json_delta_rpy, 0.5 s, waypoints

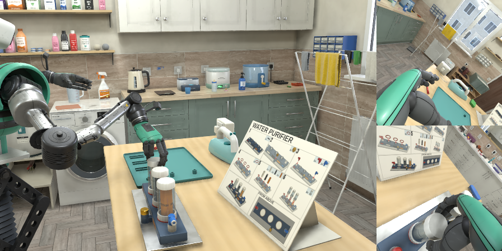R 280 -556 159, 0 0 -100, -21 -98 0, 57, tips 15 9 124, 24 80 126, 6 81 126, -10 41 58, -22 40 53. L 494 95 366, 1 -96 -27, -100 -4 8, 96, tips 15 12 123, 21 -106 124, 4 -106 125, -13 -107 122, -28 -104 102. Base. Camera -580 -1316 570, 79 56 -24, 58 -82 -2

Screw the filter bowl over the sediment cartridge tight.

{"right": {"position": {"x": 1.6, "y": 1.3, "z": -0.6}, "rotation": {"roll": 0.0, "pitch": 0.1, "yaw": 24.8}, "grip": 0.67, "thumb": {"thumb_x": 0.1, "thumb_y": -2.1, "thumb_z": 0.0}, "index": {"index_x": -1.0, "index_y": 5.9, "index_z": 0.1}, "middle": {"middle_x": 0.0, "middle_y": 5.3, "middle_z": 0.0}, "ring": {"ring_x": 0.1, "ring_y": -0.6, "ring_z": 4.9}, "little": {"little_x": 1.0, "little_y": -1.2, "little_z": 6.6}}, "left": {"position": {"x": 0.2, "y": 0.1, "z": -0.2}, "rotation": {"roll": 0.0, "pitch": 0.0, "yaw": 0.1}}, "base": {"forward": 0.1, "left": 0.0, "turn_left": 0.0}}
